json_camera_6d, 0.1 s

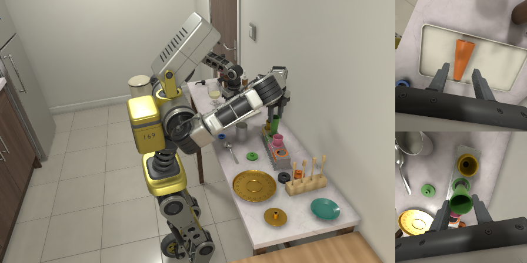R 340 -62 1361, 8 81 58, 85 -36 38, 42. L 179 -129 1630, -1 75 66, 83 -36 42, 46. Base. Camera 923, -8 -81 -58
{"right": {"position": [0.340, -0.062, 1.361], "rotation": [-0.521, -0.465, 0.716, 0.850, -0.361, 0.384], "gripper": 0.042}, "left": {"position": [0.179, -0.129, 1.630], "rotation": [-0.551, -0.555, 0.623, 0.834, -0.362, 0.416], "gripper": 0.046}, "base": [0.000, 0.000, 0.000]}

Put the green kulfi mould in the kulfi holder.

{"right": {"position": [0.343, -0.038, 1.378], "rotation": [-0.521, -0.469, 0.713, 0.849, -0.368, 0.378], "gripper": 0.038}, "left": {"position": [0.180, -0.117, 1.638], "rotation": [-0.551, -0.556, 0.622, 0.835, -0.361, 0.416], "gripper": 0.046}, "base": [0.000, 0.000, 0.000]}
